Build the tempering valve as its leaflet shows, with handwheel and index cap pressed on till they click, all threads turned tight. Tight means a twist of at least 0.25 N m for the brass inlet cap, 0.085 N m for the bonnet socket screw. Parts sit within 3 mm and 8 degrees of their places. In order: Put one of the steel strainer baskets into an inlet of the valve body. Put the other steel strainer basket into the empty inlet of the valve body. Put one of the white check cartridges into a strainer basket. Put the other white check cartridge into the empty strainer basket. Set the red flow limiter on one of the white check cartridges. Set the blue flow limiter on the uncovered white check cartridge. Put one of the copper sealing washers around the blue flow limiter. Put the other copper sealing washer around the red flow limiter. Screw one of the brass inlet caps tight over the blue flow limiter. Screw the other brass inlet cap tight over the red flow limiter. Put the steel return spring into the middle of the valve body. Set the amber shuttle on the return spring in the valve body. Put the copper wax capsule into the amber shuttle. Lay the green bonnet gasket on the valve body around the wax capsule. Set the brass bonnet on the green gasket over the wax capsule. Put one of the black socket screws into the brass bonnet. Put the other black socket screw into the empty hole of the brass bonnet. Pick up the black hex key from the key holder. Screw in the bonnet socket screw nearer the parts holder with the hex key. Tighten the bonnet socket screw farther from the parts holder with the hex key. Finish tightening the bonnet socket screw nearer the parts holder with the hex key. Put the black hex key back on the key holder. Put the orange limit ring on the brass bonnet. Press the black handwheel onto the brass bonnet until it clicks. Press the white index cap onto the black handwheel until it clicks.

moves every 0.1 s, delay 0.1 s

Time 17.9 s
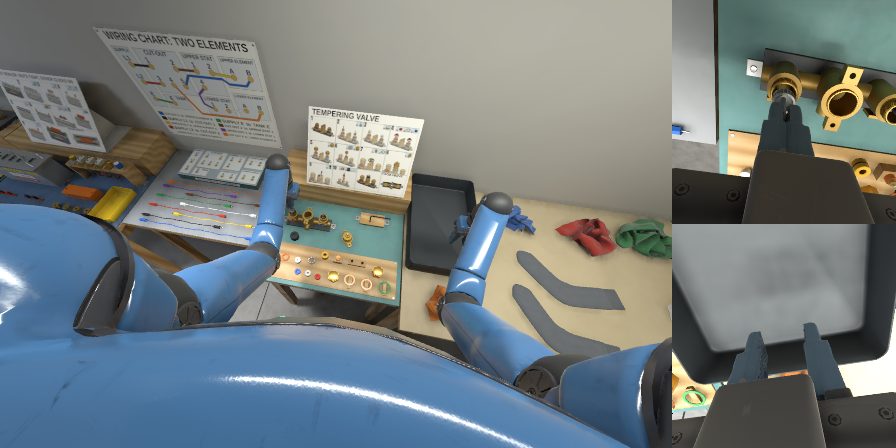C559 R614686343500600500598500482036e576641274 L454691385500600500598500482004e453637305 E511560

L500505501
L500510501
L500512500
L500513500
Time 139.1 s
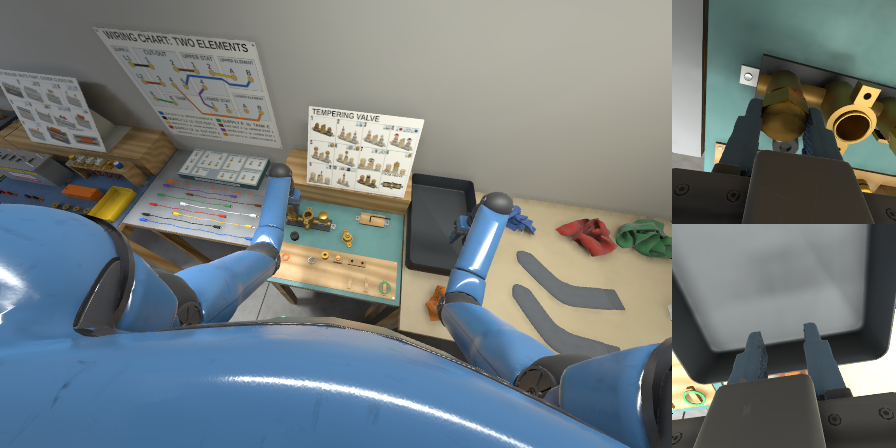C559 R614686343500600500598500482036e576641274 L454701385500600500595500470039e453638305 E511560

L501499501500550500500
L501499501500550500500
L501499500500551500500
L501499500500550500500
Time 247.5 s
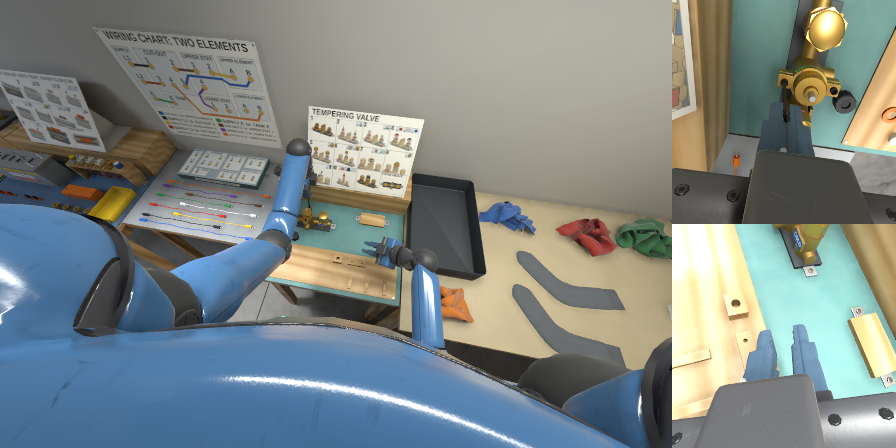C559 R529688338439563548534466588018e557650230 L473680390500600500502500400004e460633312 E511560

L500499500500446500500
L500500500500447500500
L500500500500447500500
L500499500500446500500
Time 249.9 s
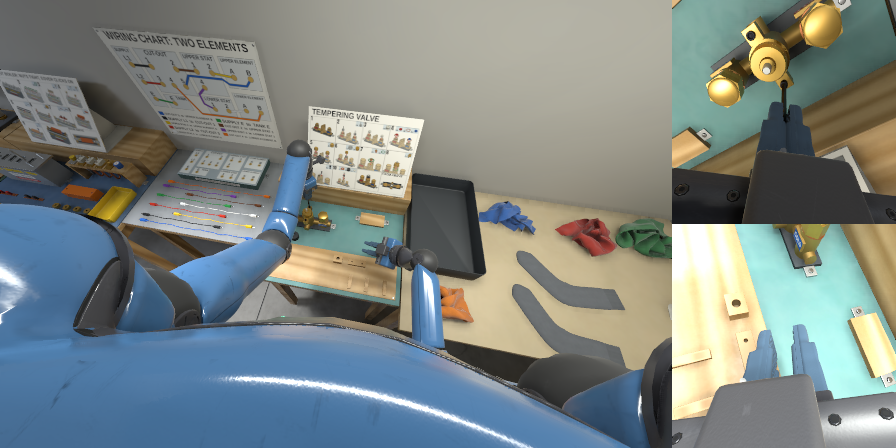C559 R529688338439563548534466588018e557650230 L473682390500600500441500581004e460633312 E511560

L500502500500523500500
L500502500500546500500
L500502500500554500500
L499502500500554500500
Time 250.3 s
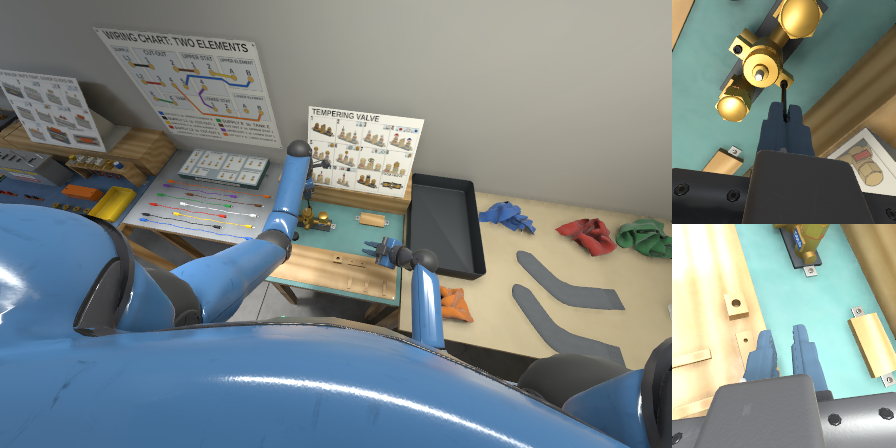C559 R529688338439563548534466588018e557650230 L473682390500600500481500598004e460633312 E511560

L499502500500554500500
L499502500500555500500
L500502500500555500500
L500502500500555500500
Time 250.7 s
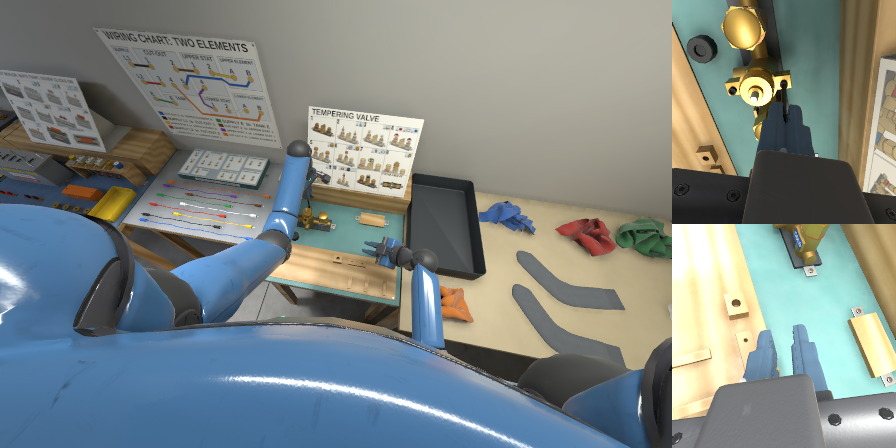C559 R529688338439563548534466588018e557650230 L473682390500600500558500581004e460633312 E511560

L500502500500555500500
L499502500500554500500
L499502500500554500500
L500502500500555500500
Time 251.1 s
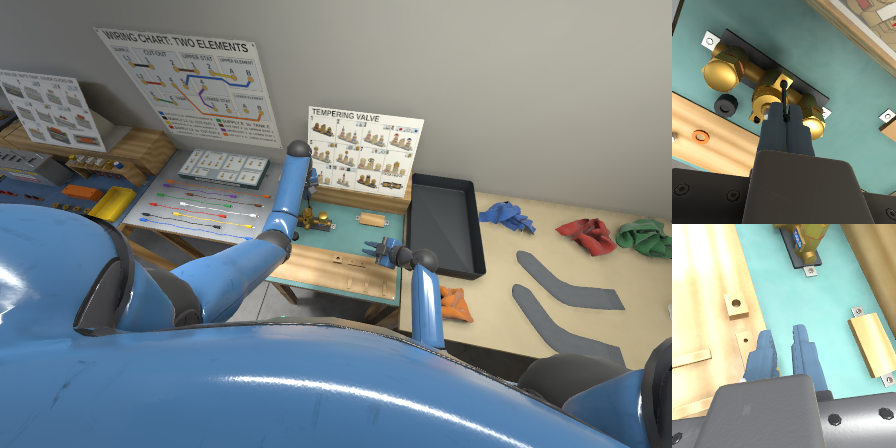C559 R529688338439563548534466588018e557650230 L473682390500600500599500514004e460633312 E511560

L500502500501555500500
L500502500501555500500
L500501501500555500500
L500501501500555500500
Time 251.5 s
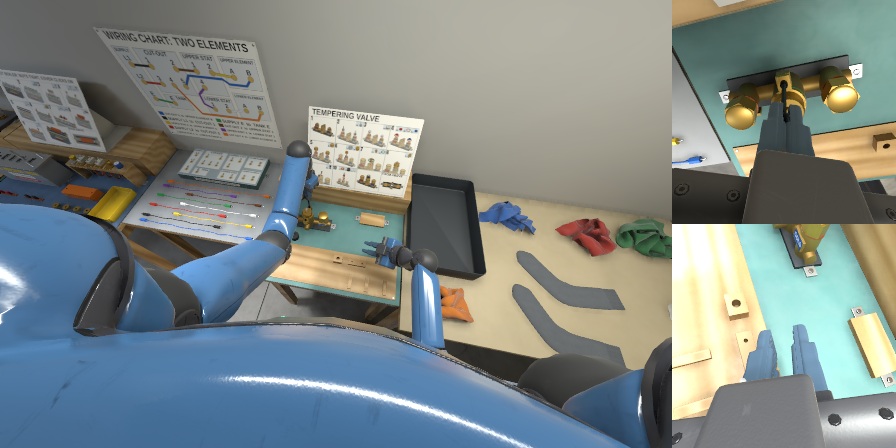C559 R529688338439563548534466588018e557650230 L473682390500600500578500437004e460633312 E511560

L500501501500554500500
L500501500501554500500
L500501500501554500500
L500501500500555500500
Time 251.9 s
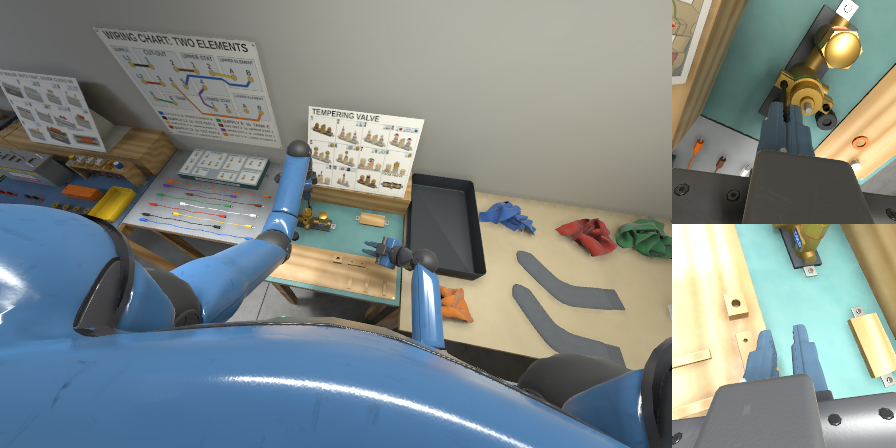C559 R529688338439563548534466588018e557650230 L473682390500600500497500400004e460633312 E511560

L500501500500554500500
L500501500500554500500
L500501500500554500500
L500501500500554500500
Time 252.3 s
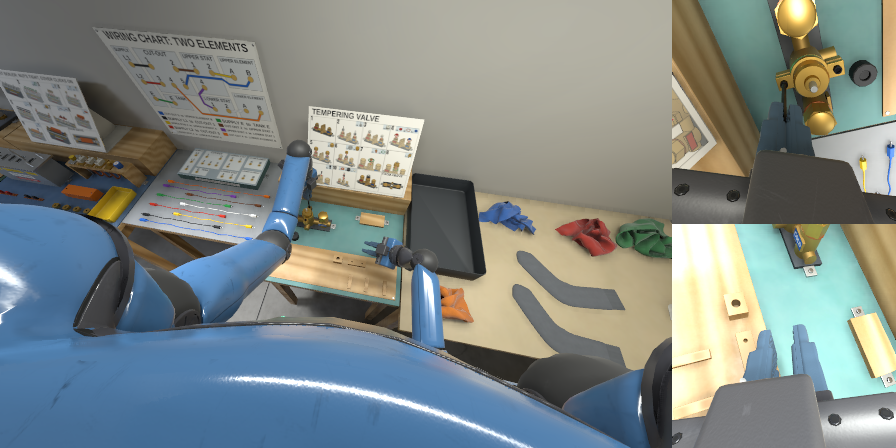C559 R529688338439563548534466588018e557650230 L473682390500600500431500427004e460633312 E511560

L500501500500553500500
L500501500500550500500
L500499500500531500500
L500497500500511500500
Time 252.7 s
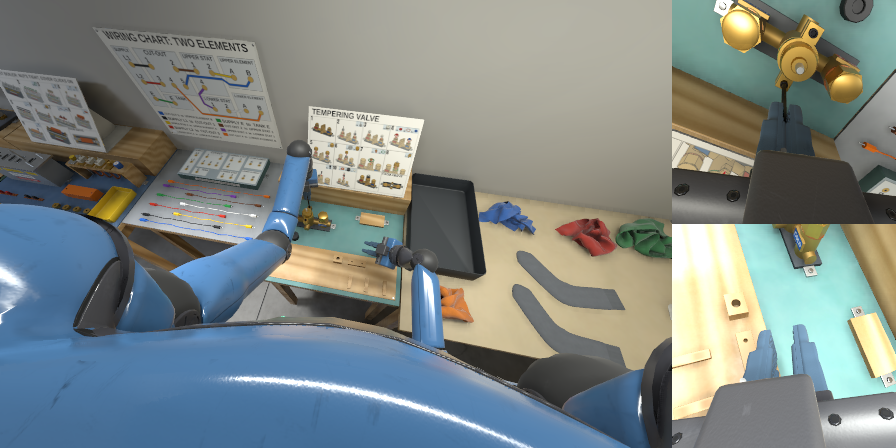C559 R529688338439563548534466588018e557650230 L473682390500600500400500493004e460633312 E511560

L500495500
L500495500500496500500
L500497499500477500500
L500498500500457500500
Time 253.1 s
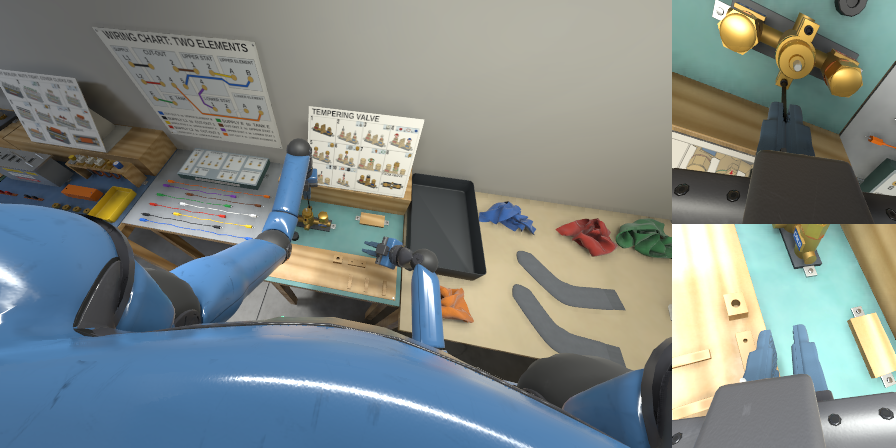C559 R529688338439563548534466588018e557650230 L473680390500600500402500483004e460632312 E511560

L500500500500448500500
L500500500500447500500
L500500500500447500500
L500499500500446500500
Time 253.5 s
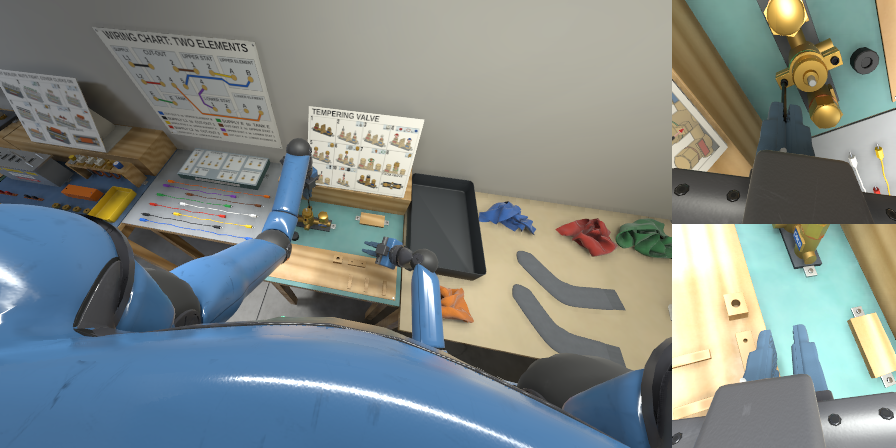C559 R529688338439563548534466588018e557650230 L473680390500600500435500424004e460632312 E511560

L500499499500446500500
L500500499500447500500
L500500500500446500500
L500500500500446500500
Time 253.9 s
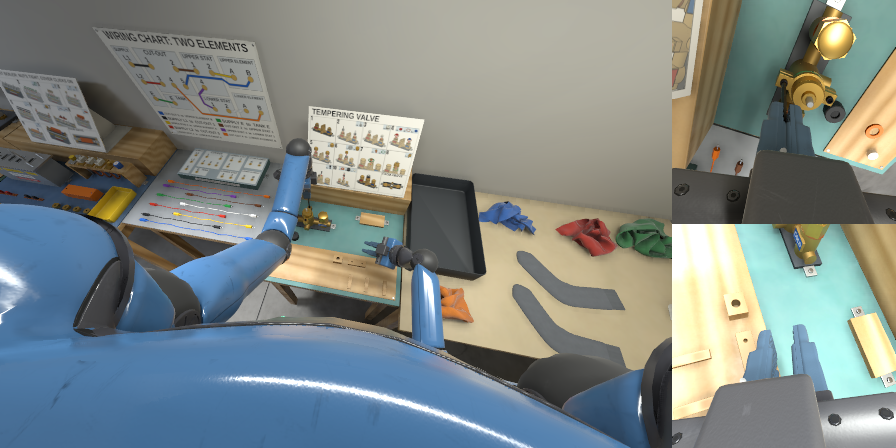C559 R529688338439563548534466588018e557650230 L473680390500600500511500401004e460633312 E511560

L500500500500446500500
L500500500500447500500
L500499500500447500500
L500499500500446500500
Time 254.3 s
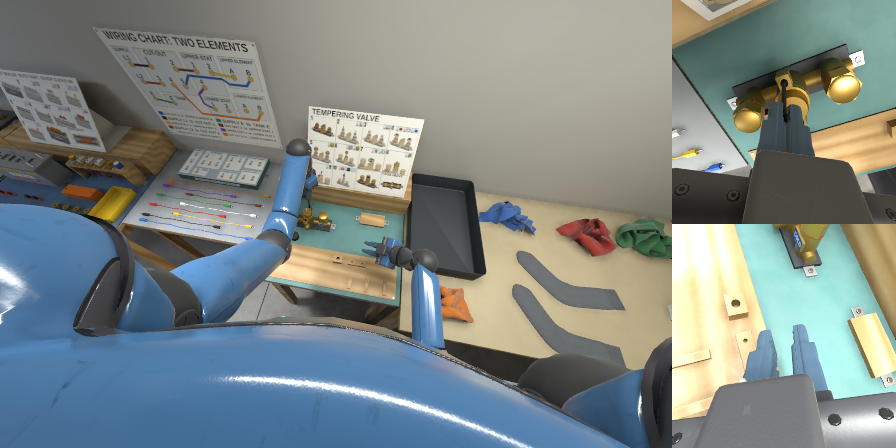C559 R529688338439563548534466588018e557650230 L473680390500600500586500449004e460633312 E511560

L500499500500446500500
L500500500500447500500
L500500500500447500500
L500500500500446500500
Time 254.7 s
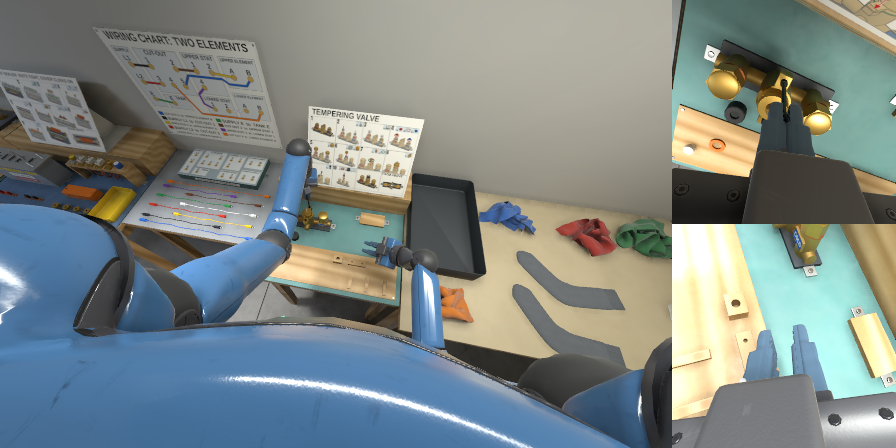C559 R529688338439563548534466588018e557650230 L473680390500600500599500517004e460633312 E511560

L500499500500446500500
L500499499500446500500
L500500499500446500500
L500500500500446500500
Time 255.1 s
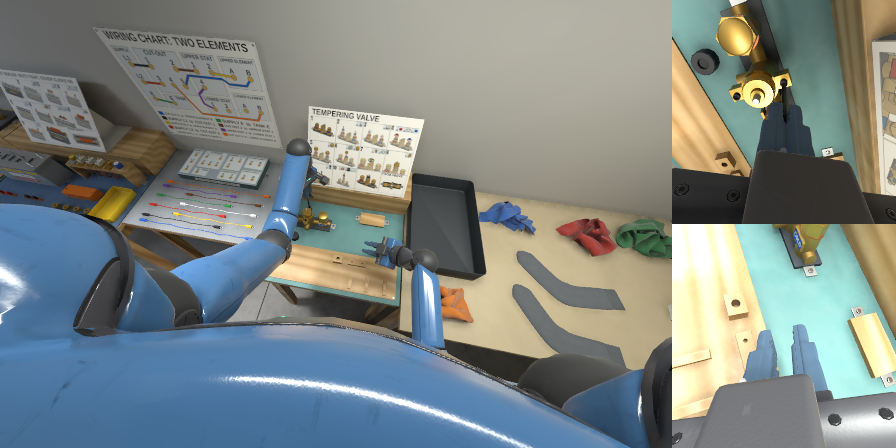C559 R529688338439563548534466588018e557650230 L473680390500600500555500584004e460633312 E511560

L500500500500447500500
L500499500500447500500
L500500500500446500500
L500500500500450500500
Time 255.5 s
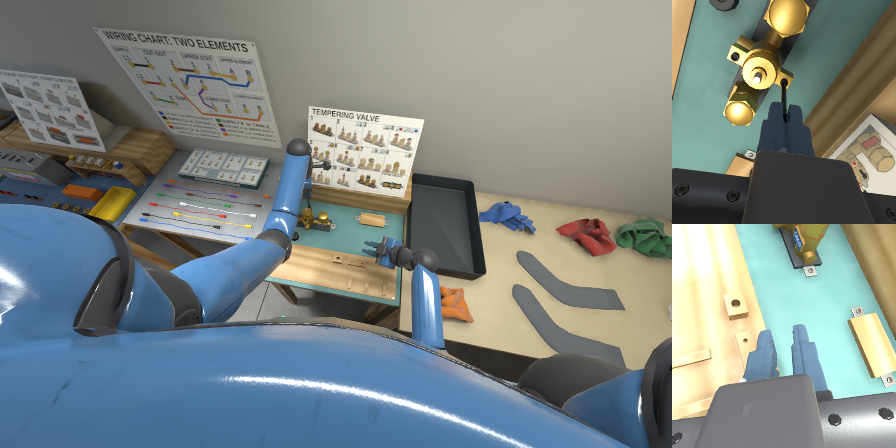C559 R529688338439563548534466588018e557650230 L473680390500600500467500594004e460632312 E511560

L500502499500469500500
L500504499501489500500
L500505500
L500504500500500500500
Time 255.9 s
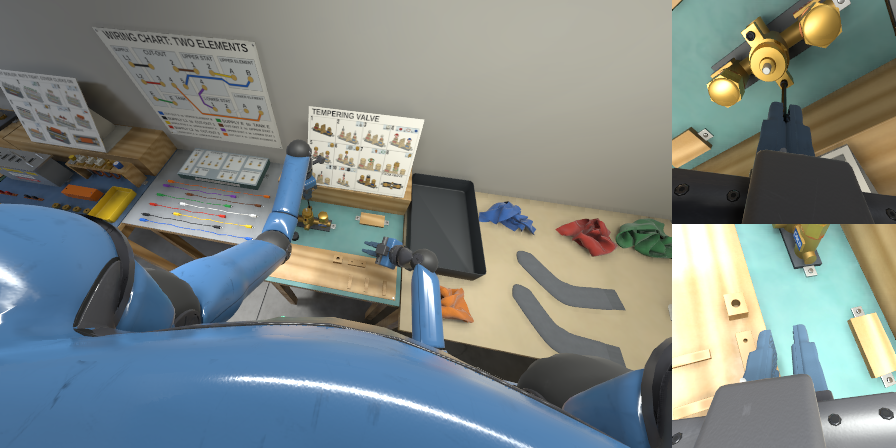C559 R529688338439563548534466588018e557650230 L473682390500600500442500581004e460633311 E511560

hold
hold
hold
L500502500500523500500
L500502500500546500500
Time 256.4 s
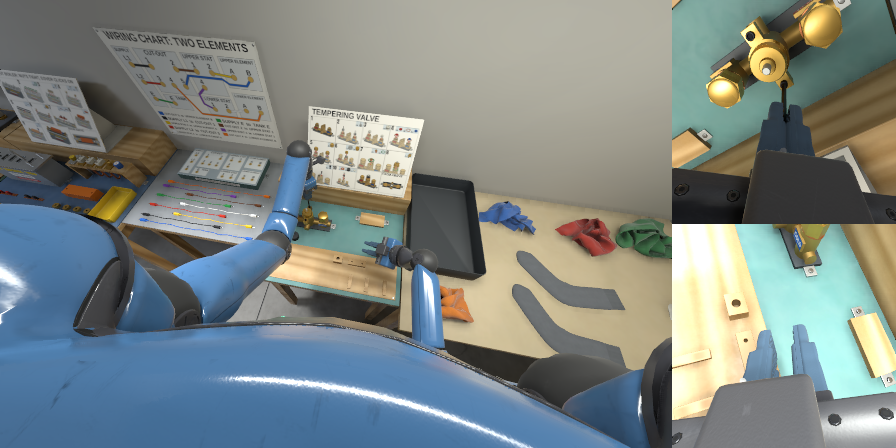C559 R529688338439563548534466588018e557650230 L473682390500600500445500584004e460633312 E511560

L500502500500553500500
L500502500500554500500
L500502500500555500500
L500502500500555500500
